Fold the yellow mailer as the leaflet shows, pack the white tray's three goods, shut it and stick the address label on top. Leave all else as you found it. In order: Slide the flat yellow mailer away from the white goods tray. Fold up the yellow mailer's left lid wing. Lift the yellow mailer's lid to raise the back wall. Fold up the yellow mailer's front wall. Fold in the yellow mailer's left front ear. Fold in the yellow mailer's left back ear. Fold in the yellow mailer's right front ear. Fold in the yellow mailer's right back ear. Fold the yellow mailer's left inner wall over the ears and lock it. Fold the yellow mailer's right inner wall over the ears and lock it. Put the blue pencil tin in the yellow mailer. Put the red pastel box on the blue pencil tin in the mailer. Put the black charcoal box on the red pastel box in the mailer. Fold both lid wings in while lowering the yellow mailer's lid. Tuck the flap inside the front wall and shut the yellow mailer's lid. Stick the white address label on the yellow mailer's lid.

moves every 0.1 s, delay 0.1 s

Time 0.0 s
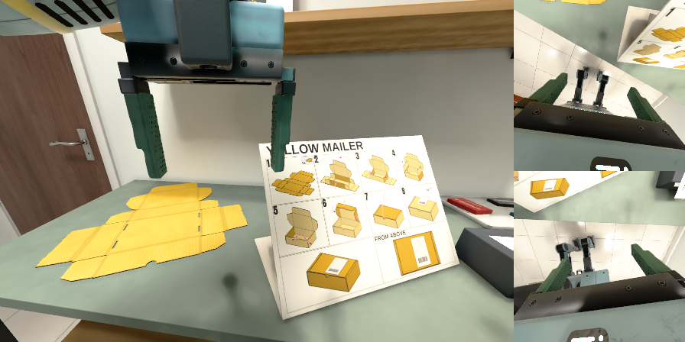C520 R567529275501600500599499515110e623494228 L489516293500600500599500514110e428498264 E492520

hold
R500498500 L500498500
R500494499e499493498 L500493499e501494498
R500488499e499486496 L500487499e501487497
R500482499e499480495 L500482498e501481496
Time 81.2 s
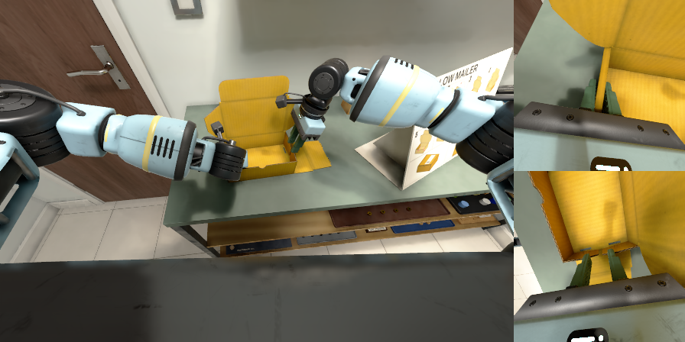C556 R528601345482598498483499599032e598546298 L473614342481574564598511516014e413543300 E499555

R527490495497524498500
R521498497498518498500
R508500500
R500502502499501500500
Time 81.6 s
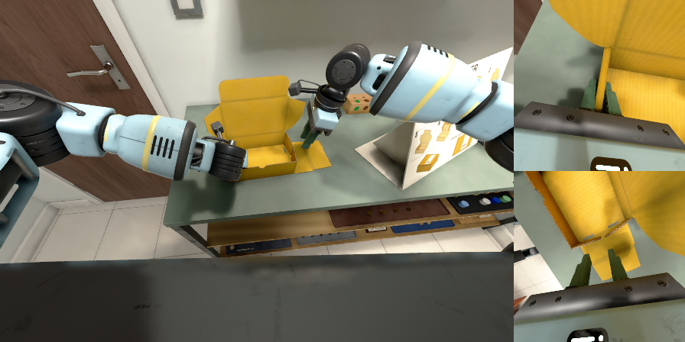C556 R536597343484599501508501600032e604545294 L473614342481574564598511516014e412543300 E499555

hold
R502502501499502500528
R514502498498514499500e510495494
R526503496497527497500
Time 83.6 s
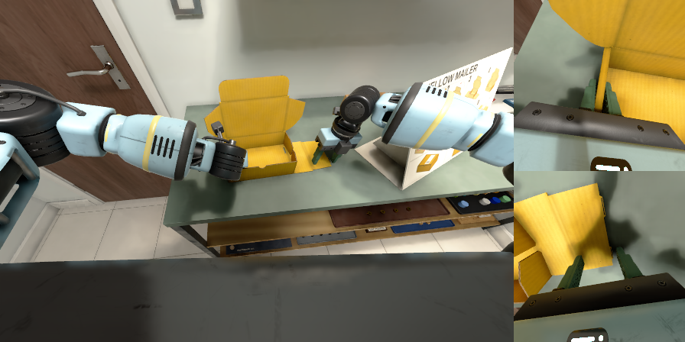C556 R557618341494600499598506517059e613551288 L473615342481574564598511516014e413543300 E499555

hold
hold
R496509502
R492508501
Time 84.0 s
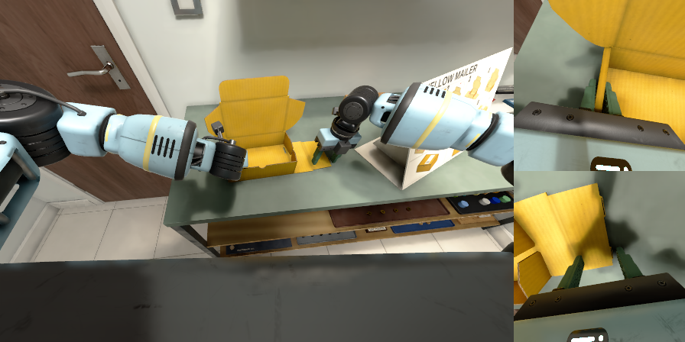C556 R557618341495600499598505517060e613551289 L473615342481574564598511516014e413543300 E499555

R489506500
R486505499
R487505499
hold
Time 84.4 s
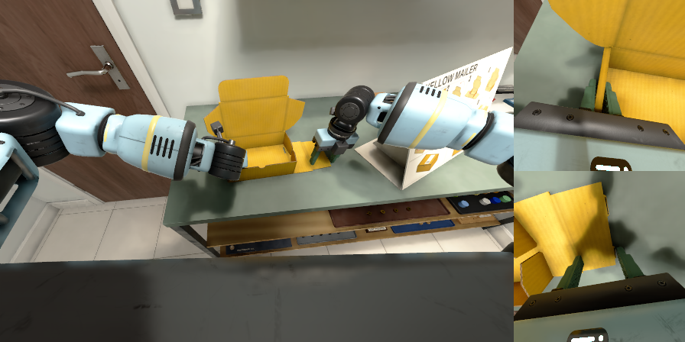C556 R554618340496600499598504517062e611551289 L473614342481574564598511516014e412543300 E499555

R492505500499500504500
hold
R491504500
R491499500
R491493500499499503500
R490487499500499500500
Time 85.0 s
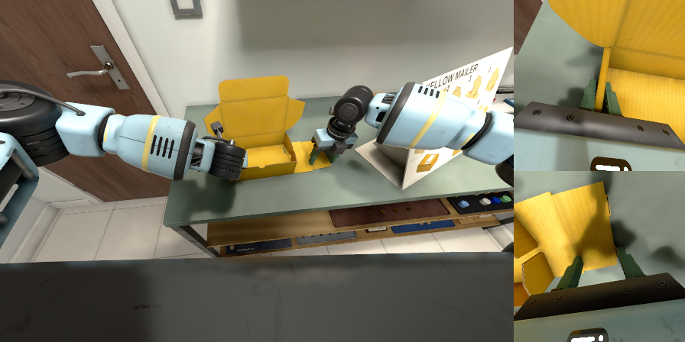C556 R554617340496600499599504516062e611550289 L472614342481574564598511516014e412543299 E499555

R488485499501499497500
R484487499501499494500e487488510
R483490498501499492500
R485495499500499495507
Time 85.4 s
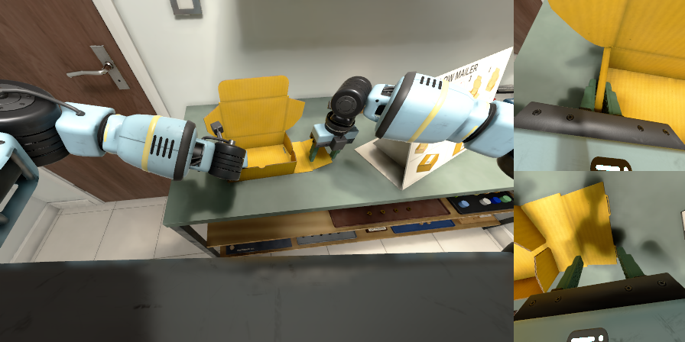C556 R552611340507600501598493516063e607546293 L472615342481574564598511516014e412543300 E499555

R490502499499499501500
R500510501498499509500
R508516503497499514500
R508521503497500514500
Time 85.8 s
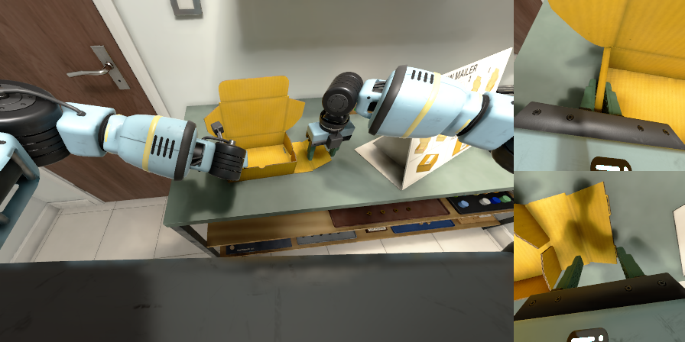C556 R553611340505600501598495517062e610547291 L473615342481574564598511516014e413543300 E499555

R505521503498500510500
R502514502499500505500
R499506502500500502510
R494502501
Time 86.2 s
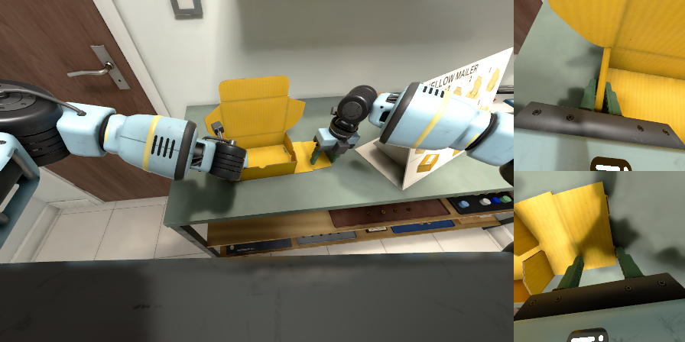C556 R555618340493600499598507517060e613551288 L473615342481574564598511516014e413543300 E499555

R491502500499500500494
R488496499
R482489498
R478486497500499501500
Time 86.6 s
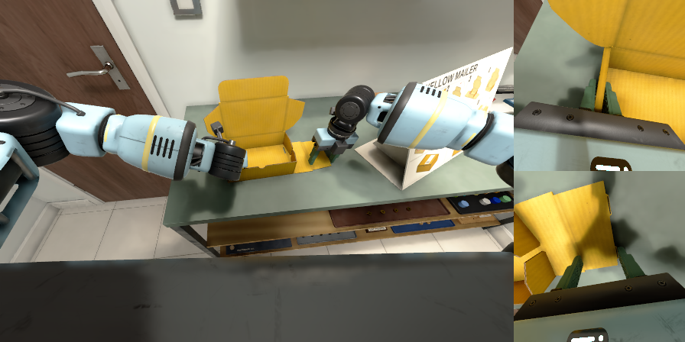C556 R553616340495600499599505516065e611550289 L472615342481574564598511516014e412543299 E499555

R476487496500499500500
R476489496500499499500e490491508
R478492497499499499500
R490496500
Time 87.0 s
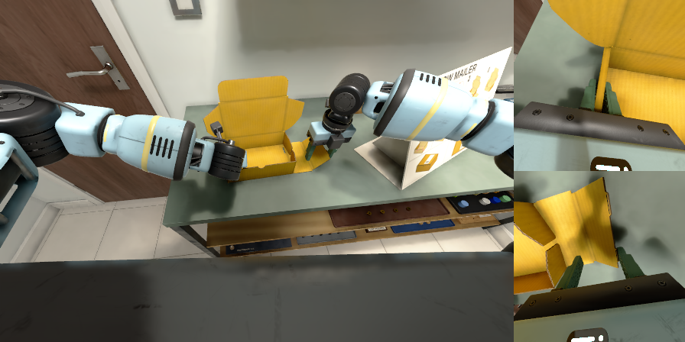C556 R548609339500600500599500517061e607546293 L473614342481575564598511516014e413543300 E499555

hold
hold
R500501502500500501460
R500501502500500500460
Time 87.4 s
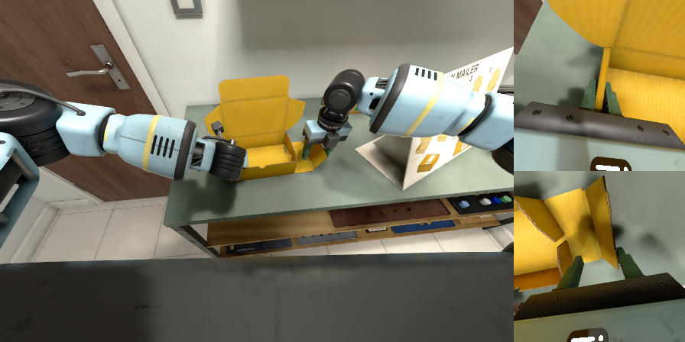C556 R546608339500600500599500517061e607546293 L473614342481575564598511516014e413543300 E499555

R499502501500500500460
R499502501500500500460
R500502502499500500472
R500502502
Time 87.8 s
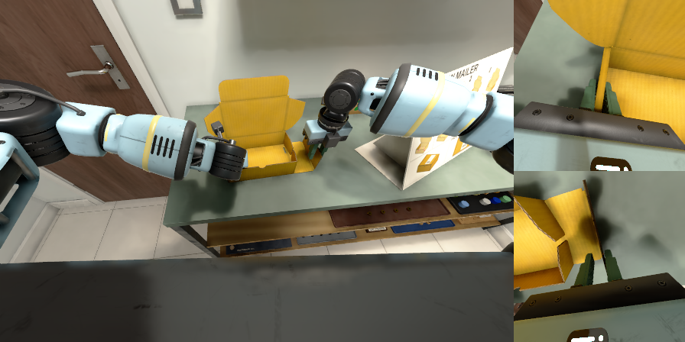C556 R546608339500600500599500517007e607546293 L473614342481575564598511516014e413543300 E499555

hold
R498502502500500501500
hold
hold
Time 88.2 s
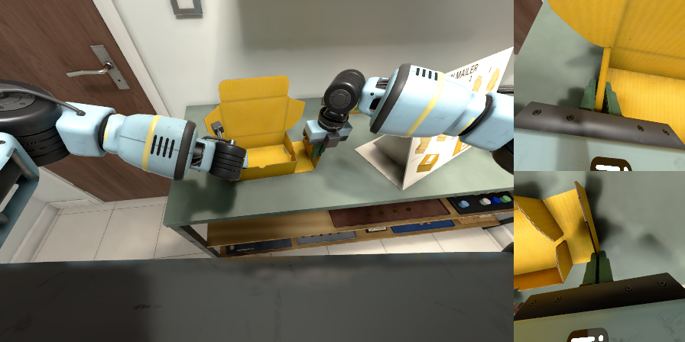C556 R546608339500600500599500517003e607546293 L473614342481575564598511516014e413543300 E499555

R496491502
R493481503
R489477502
R486478501
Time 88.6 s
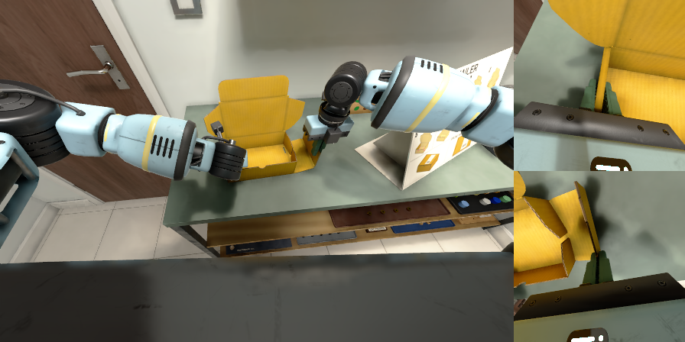C556 R545602339501600500599499517003e606543294 L473614342481575564598511516014e412543300 E499555

R483480500
R480482500
R478486499
R477489499500500501500e486491507
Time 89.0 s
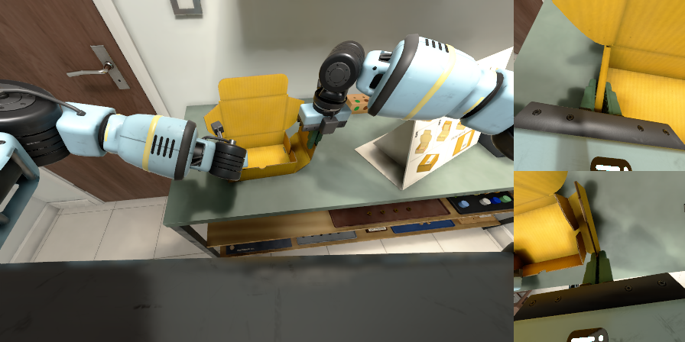C556 R537594337501600500599499517003e602540296 L473614342481575564598511516014e413543300 E499555

R476493499
R476496499
R485498500
hold
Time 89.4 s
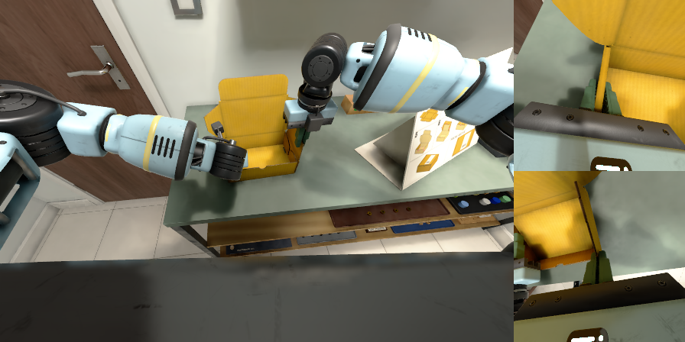C556 R529592336501600500598499517003e596538299 L473615342481575564598511516014e413543300 E499555

R498499502
hold
R498499502500500502526
hold
hold
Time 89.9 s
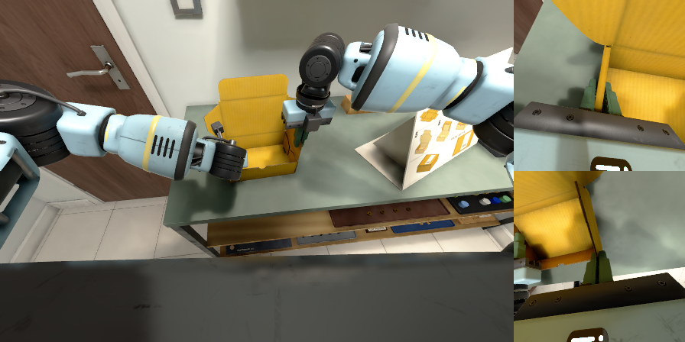C556 R529592336500600500598500518012e596538299 L473615342481575564598511516014e413543300 E499555

hold
R503501503
R515496506499500502500
R529491510501500504500
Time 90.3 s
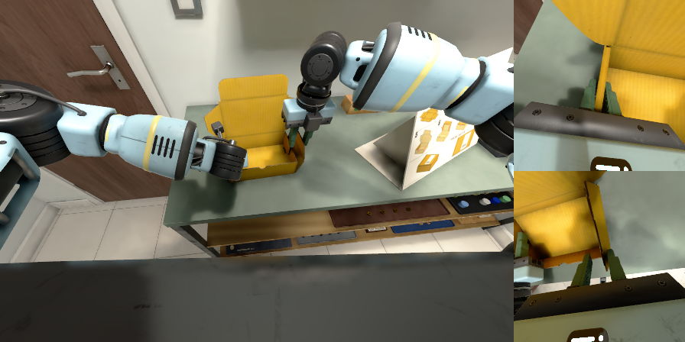C556 R530591336499600500598501518029e598538298 L473615342481575564598511516014e413543300 E499555

R541493518506501506500
R545499524512501507500e540503475
R546504528515501507500e541505471
R542508530516502507500e535509472
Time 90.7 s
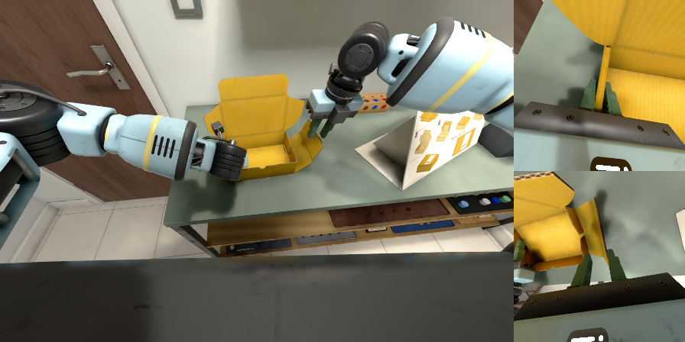C556 R547589344490599512598508517029e614539288 L473615342481575564598511516014e413543300 E499555

R527524530517503509500e526518477
R508538528518503510500e517524483
R493541521515503511500e508526490
R484533514511502511500e503522495
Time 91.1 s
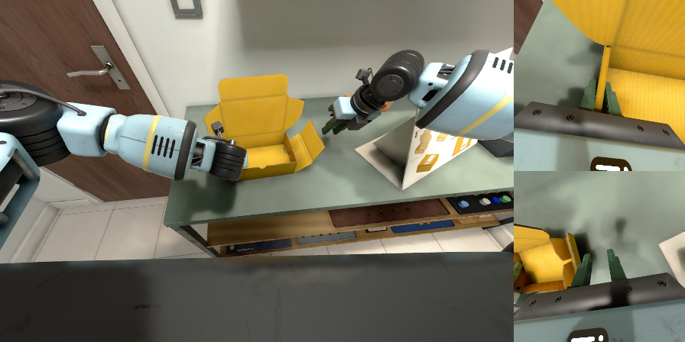C556 R556600355478590537597517517029e622548280 L473615342481575564598511516014e413543300 E499555

R477517506507501509500e498512501
R474501499504501505500e494506505
R473488498503501503500e493500507
R474488497503501502500e492498508
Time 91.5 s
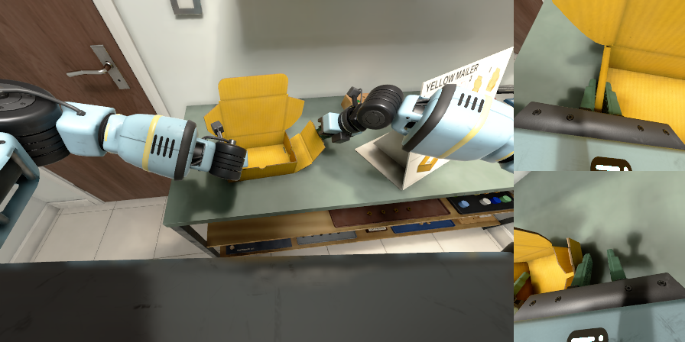C556 R546604356469583546595525517028e620551282 L473615342481575564598511516014e413543300 E499555

R474490497504501501500
R473493497505502501500
R473499496505502501500
R473503496506501501500
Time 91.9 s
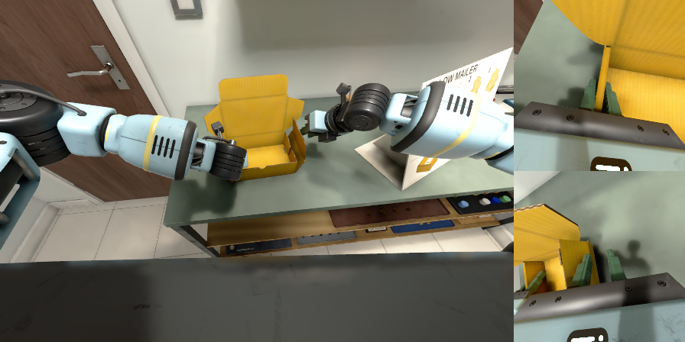C556 R535599354469579553595526517028e616552285 L473615342481575564598511516014e413543300 E499555

R477510497506501500500
R482515498505501498500
R485519498506501494500
R488526499506500490500e483510511
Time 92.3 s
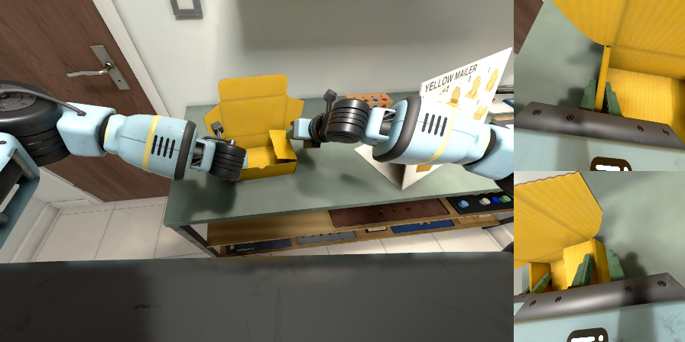C556 R526601353472574561596523517028e611557289 L472615342481575564598511516014e412543300 E499555

R495526501505500487500
R499523502503500485500
R503519502502501484500
R506515503502501483500
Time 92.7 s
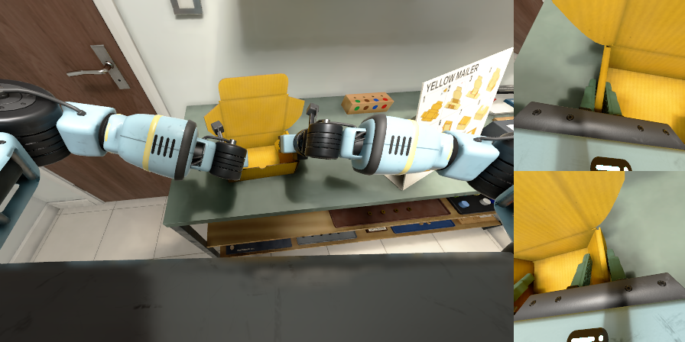C556 R524610352486573567598503518029e603559293 L473614342481575564598511516014e413543300 E499555

R505514503501500488500
R504514503500500494500
R505513503
R506511503499501498500
